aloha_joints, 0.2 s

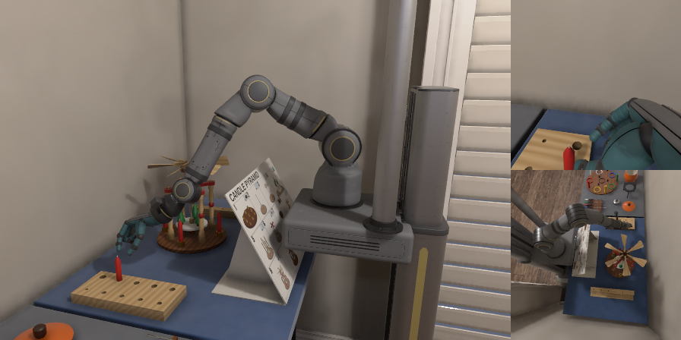R joints -13 52 16 99 19 -22 25, 564 277 100, 16 60 -78, 96 -27 0, 15, tips 12 20 104, 13 59 105, 5 36 62. Torso joints 588. Base. Camera -5 1032 537, 27 -93 -25, -96 -28 0
[-0.229, 0.907, 0.276, 1.721, 0.325, -0.387, 0.443, 0.19, 0.012, 0.020, 0.104, 0.013, 0.059, 0.105, 0.005, 0.036, 0.062, 0.588, 0.000, 0.000, 0.000]

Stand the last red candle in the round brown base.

[-0.253, 0.927, 0.262, 1.700, 0.336, -0.391, 0.430, 0.18, 0.012, 0.020, 0.104, 0.013, 0.060, 0.105, 0.005, 0.037, 0.061, 0.588, 0.000, 0.000, 0.000]
